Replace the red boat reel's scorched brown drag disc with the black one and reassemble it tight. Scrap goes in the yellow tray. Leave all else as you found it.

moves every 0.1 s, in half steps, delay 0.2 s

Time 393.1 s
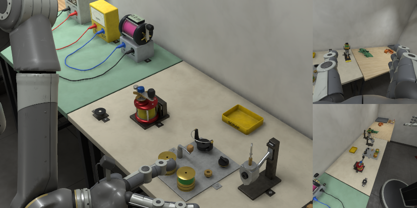C536 R506693437598507520521490403152t500408676i530590678m500590678r470590678e435610483

hold
R501500502
R501502508501498502500
R504506518503496503500e495494498
R504512529505494506500e489490496
R504516540506492508500e487486499
R508518553507490510500e484482498
R510518566509488511500e480478500
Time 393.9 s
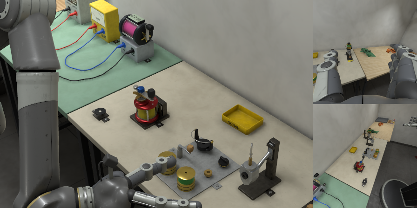C536 R506695442597510524525493403152t500408676i530590678m500590678r470590678e433608483

R508520577508484514500e478476501
R506520587507482516500e475472502
R504516597508480518500e470470502
R502512604506478519500e467468504
R498510608502476519500e466466507
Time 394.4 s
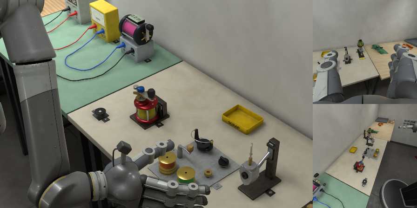C536 R508701463591519538538505407152t500408676i530590678m500590678r470590678e427601483

R491506613497474519500e462466508
R486504616496474519500e459464512
R481502614491474519500e460464513
R476500609488474518500e458464514
R472498600486476517500e457466517
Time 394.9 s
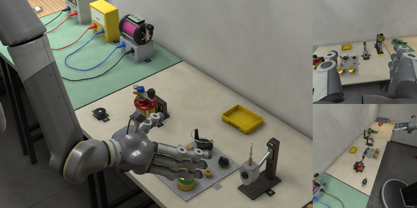C536 R506704495575534557556513418152t500408676i530590678m500590678r470590678e417592485

R468498591481476515500e456468520
R467498583477478512500e457470521
R468498571475480509500e457472521
R470498561473482508500e460474522
R473498552474484505500e462476523
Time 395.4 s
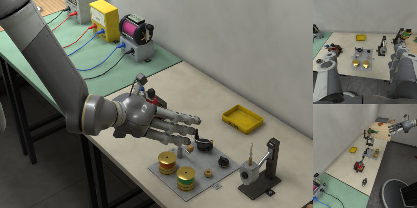C536 R496704523555556562572507431152t500408676i530590678m500590678r470590678e405583490

R475498542472486501500e465480524
R478498534474490501500e467482524
R481498526476492500500e470484522
R485496520478492499500e474488520
R489496516481494497500e477490517
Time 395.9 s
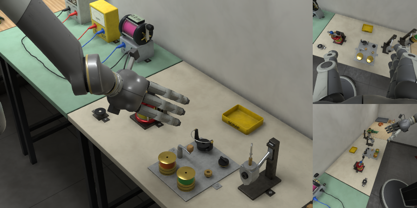C536 R490704533547570553579493439152t500408676i530590678m500590678r470590678e395578497

R492496512485496496500e482492514
R493498510488496497500e486494513
R496498506490496498500e491496509
R497498503
R499498503498500501500
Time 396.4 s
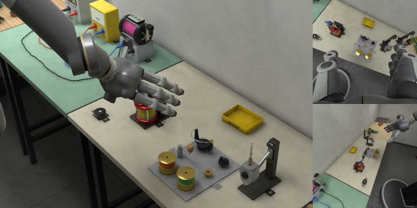C536 R487703536547577544581481445152t500408676i530590678m500590678r470590678e390576500

R500500500
hold
hold
hold
R499502503
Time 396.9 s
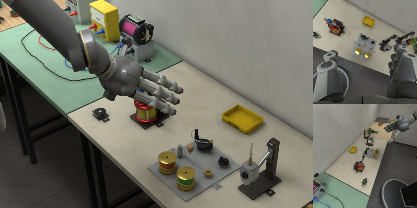C536 R487703536547577543582480446152t500408676i530590678m500590678r470590678e390575501

R500504504
R501508508501500502500
R501514513499500503500
R504518518499502503500e519508485
R503522523500504504500e524512480
R502526525499504507500e528514483
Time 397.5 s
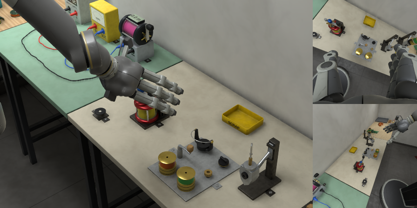C536 R488706540546578542582482445152t500408676i530590678m500590678r470590678e393577499

R502528534e532516484
R504530538500502504500e538518481
R501532541501504506500e541522479
R501532546501506506500e543524479
R499530551501506506500e547528477
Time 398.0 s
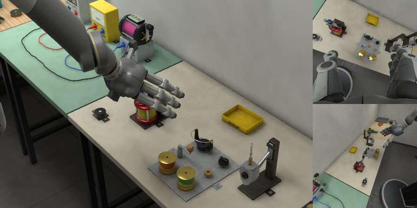C536 R488715549543581541581486443152t500408676i530590678m500590678r470590678e403582494

R498528555501506506500e549532478
R497526558500506504500e549536478
R496524561502508504500e552540479
R495520562503508503500e552542479
R494516564504508505500e553546481
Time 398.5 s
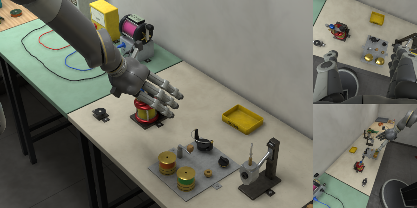C536 R488722563541583539578490438152t500408676i530590678m500590678r470590678e417591488

R494512564506510504500e552550484
R493510562505510502500e551552486
R490504561505510502500e549554487
R489500560506512504500e547556488
R490498557508512503500e544556491
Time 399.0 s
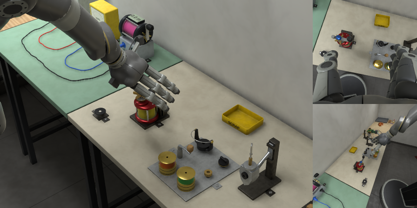C536 R485726582541583538571496430152t500408676i530590678m500590678r470590678e431604485

R491494554507512501500e543556494
R491492550507512501500e540556496
R492490545510512502500e534552498
R492488541510512502500e530550500
R494488536507512501500e529550500
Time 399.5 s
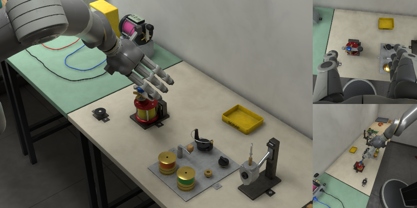C536 R483725595544581539563503423152t500408676i530590678m500590678r470590678e442619484

R496488530505510502500e527548501
R496488526505510502500e522542501
R495488522507508501500e517538503
R496490519506508499500e514532502
R498490514504508500500e512528503
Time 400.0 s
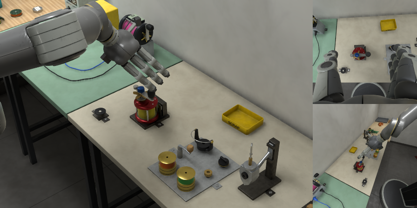C536 R482721604546580539555509417152t500408676i530590678m500590678r470590678e449631485

R499492512503506501500e510522502
R499496507503504501500e507516501
R500496504e504510500
R501498502
hold
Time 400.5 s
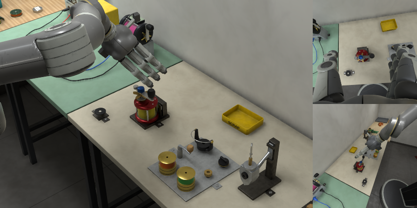C536 R481719607547579539550513414152t500408676i530590678m500590678r470590678e451637485

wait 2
Ri500503499r500503499
Ri500512494r500512494
Ri500520490r500520490
Ri500528483r500528483
Ri500522485r500522485
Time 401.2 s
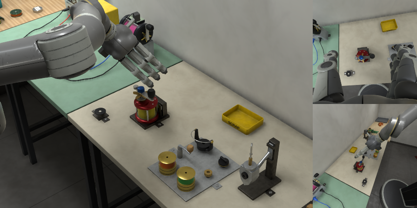C536 R481719607548579539550513414152t500408676i530601673m500590678r470601673e451637485

hold
Ri500506495r500506495
Ri500503497r500503497
Rt500501500m500499500
R498502501502504504500t500509500m500491500
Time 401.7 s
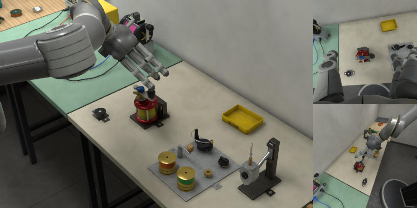C536 R481719607548579539550513414152t500407676i530624658m500590678r470624658e451637485

R499504503502510510500t500512500m500488500
R500508504505520515500t500511499m500489499
R499512507508530523500t500509499m500490499e506500524
R498516510509538529500t500507500m500489500e509502529
R498518510508542532500t500507500m500488500e508498534
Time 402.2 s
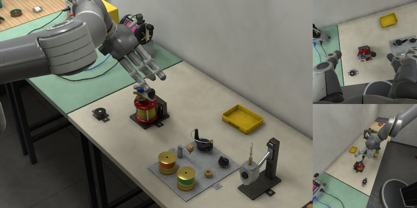C536 R481721608544583536534521408131t500421676i530621660m500575678r470621660e452636488

R500518509508546532500t500507500m500488500e507494536
R498518510507546530500t500507500m500488500e506494539
R498518510504546529500t500508500m500488500e505494541
R500518511502548530500t500508499m500488500e505494541
R500518511501548528500t500509499m500488500e504494544
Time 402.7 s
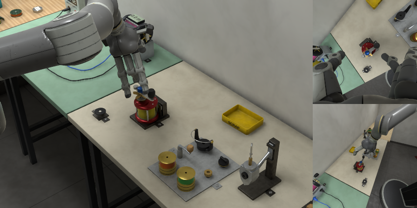C536 R480726610531592525484531406102t500431676i530621660m500557678r470621660e454635498

R498518510500548524500t500509500m500488500e504494544
R498518510497550523500t500509500m500488500e503496547
R499518512497550523500t500510500m500488500
R500518511496550521500t500510500m500488500
R500518509494550520500t500511500m500489500
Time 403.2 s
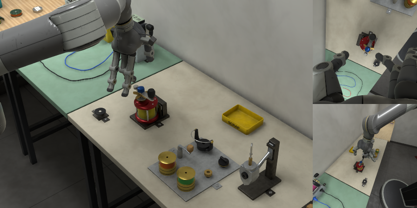C536 R480732613516598513436521426071t500444676i530621660m500538678r470621660e455634511

R498518510493550518500t500512500m500495500e501504548
R498520510492550517500t500512500m500496500e501508546
R499526507493552514500t500512500e500508544
R501534506494552511500t500512500
R500540504496546506500t500501500m500498500
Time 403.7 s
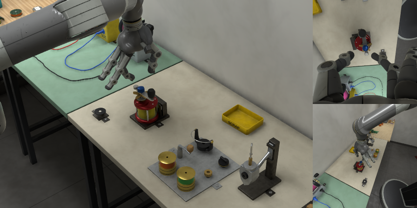C536 R479737615503600502406503466045t500460676i530621660m500528678r470621660e455635524

R499546503498536501500t500508498i500502498m500486496r500502498
R500542500500524500500t500505500i500504496m500501500r500504496
R499536498500514500500i500504496m500504501r500504496
R500526500t500502500m500502501r500504496
R500516500i500503497m500503500r500503497e505514496
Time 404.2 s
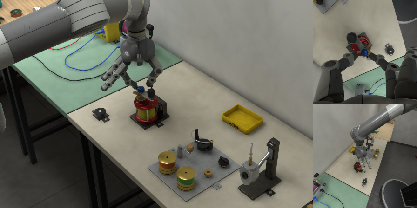C536 R479749616500600500400500497033t500469676i530620661m500525677r470620661e455638530

R500508500t500501500m500502500r500503497
R499504498i500503497r500503497
Ri500503497r500503497
Ri500503497r500503497
Ri500503497r500503497
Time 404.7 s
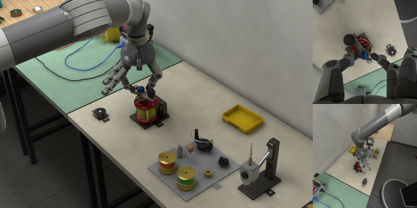C536 R479751616500600500400500497034t500470676i530618663m500527678r470618663e456640530

Ri500503497
Ri500504496r500505496
hold
Ri500509492r500509492
Rt500509500m500492500
Rt500511500m500489500r500504496
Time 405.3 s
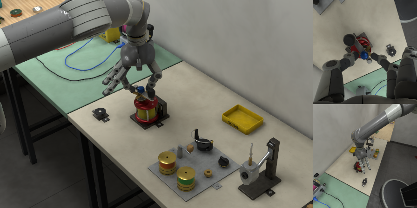C536 R479751616500600500400500496034t500470676i530617663m500527678r470621660e456640530

Rt500511500m500489500
Rt500506497i500504497m500490496r500502498
Rt500518491i500501499m500473486r500499500
Rt500529485i500496503m500458474r500496503
R500500500500474500500t500530485i500492506m500459475r500494505
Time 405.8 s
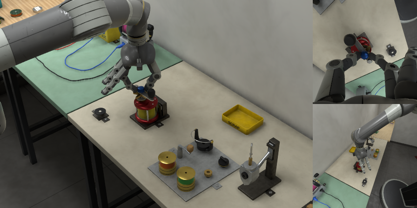C536 R479751616500600500400500496019t500477676i530621660m500519677r470619662e456640530

R499498498500432500500t500532484i500492506m500456474r500495503
R499498498500406500500i500492506r500497502e514538476
R501498497500398500500i500492505r500497502
R501498497500398500500i500492505r500493504e512542477
R502498499500400500500i500493504r500494503
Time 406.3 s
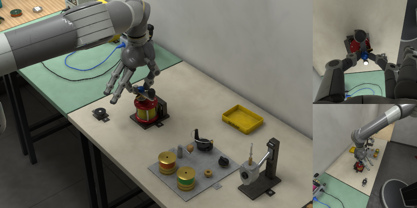C536 R479752616500600500422500438017t500478675i530609669m500518677r470610669e458647526

R502498499500426500500i500493504r500495503
R502498499502468499500r500495503
Ri500495502r500494503
Rr500497502
Rt500530486i500497501m500457476r500498501
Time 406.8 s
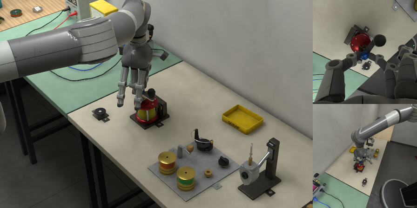C536 R479752616500600500464500407017t500478675i530600674m500518677r470601674e460653523

R500498500500500500500t500515495i500501500m500478491r500501500
R500496500t500499500m500499500
Rt500498500m500501500r500501499e501504497
Rt500498500m500502500
R500492500t500498499
R500482500m500501499
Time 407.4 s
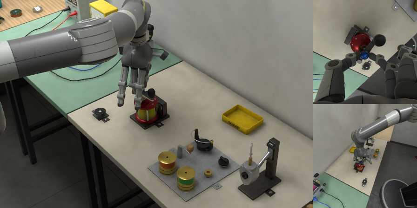C536 R479751616500600500464500407023t500475675i530599675m500521678r470600674e460653523

R499476498500514500500
R497474497500538500500i500506496m500502500r500506497
R497480497500536500500t500499501i500515491m500503501r500515491e496478500
R497490499500516500500i500516490r500516490e499494503
Rt500499501i500516489m500502501r500512491
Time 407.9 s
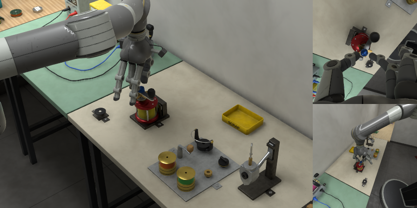C536 R479745615500600500447501415026t500474675i530605671m500523677r470607671e459647523

Ri500511491r500508494
R500500500500500500500i500509493m500500501r500508493
R500502500500526500500t500504500m500495500
R498502501500568500500
R499500503500592500500t500504500m500494499e488462523
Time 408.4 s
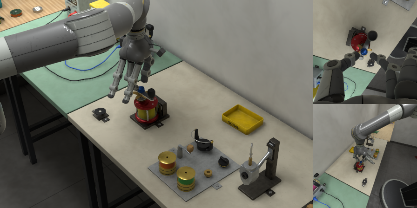C536 R479746615500600500433500426025t500474676i530623658m500522678r470621660e458646523

R497500503500598500500t500504500m500495500
R499500503500600500500t500504500m500495500e486462522
R499498503500600500500t500504500m500495500
R499498503500598500500t500504500m500495500
R500500504500598500500t500504500m500495500e481468526
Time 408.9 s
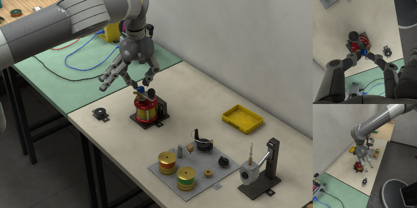C536 R478746616500600500401500512012t500480675i530625657m500515678r470622659e454635530

R501500502500572500500t500504500m500495500
R502500499500530500500t500504500m500495500
Rt500504500m500495500
Rt500504500m500497500
Rt500504501
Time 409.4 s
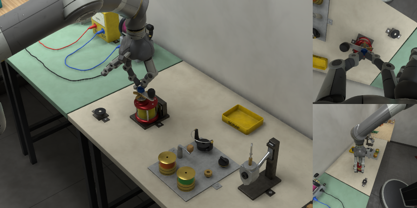C536 R479746616500600500415500552000t500485675i530625657m500508678r470622659e451629534

Rt500504501
Rt500505500
R498506501t500503498i500498502m500494497r500501499
R498518501t500503498i500494505m500494497r500499501
R499520498500472500500i500493506r500498502
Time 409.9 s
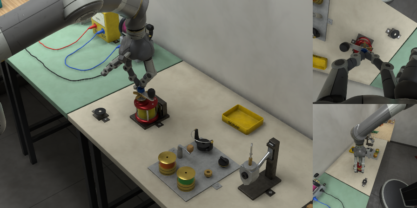C536 R479746616500600500414500552000t500489676i530624657m500508679r470622659e451630534

R499516498501426502500t500505498i500494505m500491496r500498502
R500516496499400503500t500509496i500492506m500484493r500496503e526550469
R500516496498392501500t500512495i500492506m500481491r500493505e526556469
R500516496498390501500i500492505r500493505e521554473
R503516497499390503500i500492505r500496503e519554474
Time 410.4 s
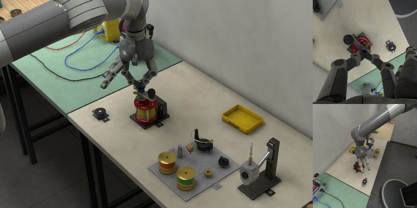C536 R478747616501600500403501476000t500489675i530612667m500507677r470612668e455637529

R503516497501392502500i500492505m500482492r500499500e517552475
R503516497500392500500i500492505e515554480
R505516496498394501500i500492504r500501499e513558481
R505516498498396501500r500503498e512558482
R505516498500396500500i500496502e510552487
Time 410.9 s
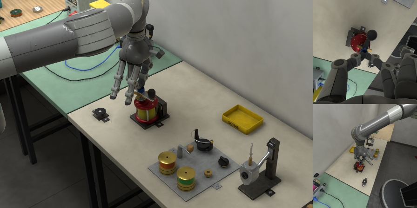C536 R479747615500600500460500408000t500490675i530601674m500507677r470604673e459650523

R506516499500396500500t500510496i500496502e508552488
R505516502498396501500e506554493
R505516502498396501500e504552494
R505516502500396500500e503554492
R503516503500398500500e502554495
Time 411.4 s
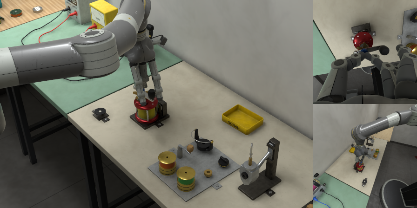C536 R479747615500600500555500417000t500490675i530595676m500507677r470604673e461662520

R503516503500398500500e499552498
R503516503500396500500e499552498
R502516504500396500500e498548501
R501516502498396501500e496552506
R501516502497396499500e495550502
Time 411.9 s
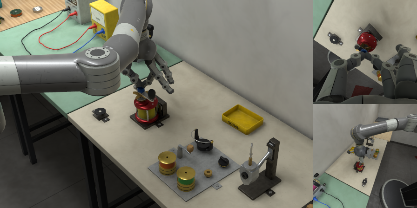C536 R480746616500600501600500510000t500489675i530595676m500507677r470605673e461674519

R499516503499396498500e495546502
R499516503500396500500e493550503
R501516502500396500500e492552506
R501516502500398500500e491548504
R500516500500398500500e490546502
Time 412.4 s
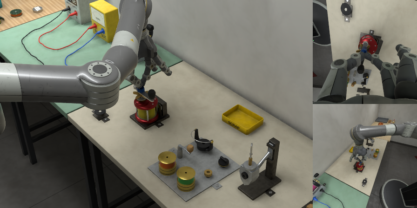C536 R479746617500600500555500584000t500489675i530595676m500507677r470605672e459685520

R500516500500398500500e489546505
R500508500500428500500e492532508
R503498501500472500500
R503494501500526500500
R503494501500576500500e508466492
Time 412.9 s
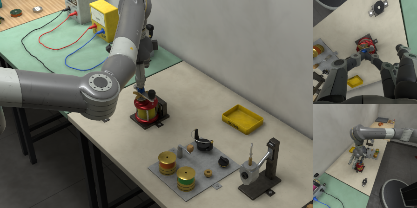C536 R479746617500600500490500600000t500489675i530595676m500507678r470605672e458692522

R504498498500600500500
R504500498500602500500e508460492
R503500497500602500500e506466493
R501500497500604500500
R503498497502602499500e505462491
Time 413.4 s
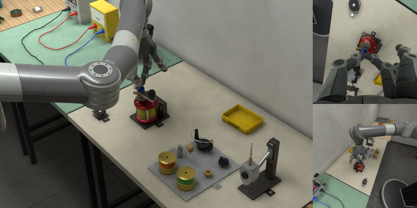C536 R480746617500600500568500574000t500489675i530595676m500507678r470605672e460682520

R503498497502600499500t500508497i500496501m500486494r500501499
R500500496500602500500t500502499i500494502m500495498r500499500e503460497
R498500496500602500500t500501499i500503498m500497499r500505496
R497500499500602500500t500501499i500511495r500511493e500460500
R499498498501602502500i500514493r500514491
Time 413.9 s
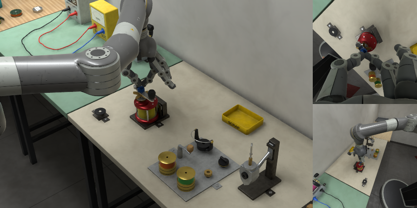C536 R480746616500600500599500484000t500488676i530592677m500507678r470600675e461669519

R498500496501602502500i500512494r500512492e499462503
R498500496500602500500t500502499i500508496r500507495
R497500499499602498500i500505497e495456504
R496500500500604500500r500502498
R496500500500606500500m500497498e492454508
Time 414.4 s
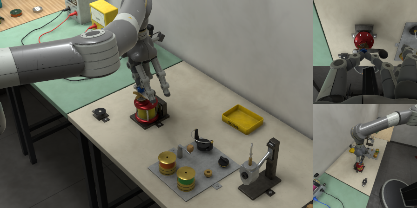C536 R480746615500600500540500408000t500487675i530608669m500507678r470615665e460657520

R497498499500606500500i500501499
R496500502500606500500e489454516
R496500502500606500500
R496500502500606500500t500501499i500501500r500505496e487456519
R499498503500606500500m500497499
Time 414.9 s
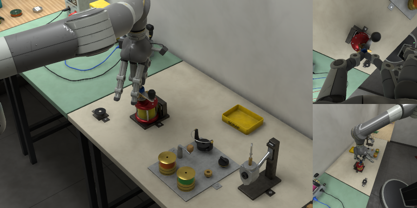C536 R479746615500600500442500418000t500488675i530610668m500508678r470611668e458644524

R499498503500608500500e484458527
R500498504500608500500
R499500503500606500500e482462532
R501500502498606501500
R501500502498596501500m500497499e482470528
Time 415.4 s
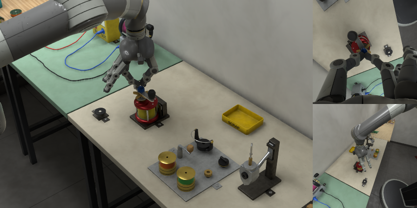C536 R478746616500600500402500519000t500487675i530611668m500507678r470612668e453632531

R501498502500556500500
hold
hold
hold
R498512501
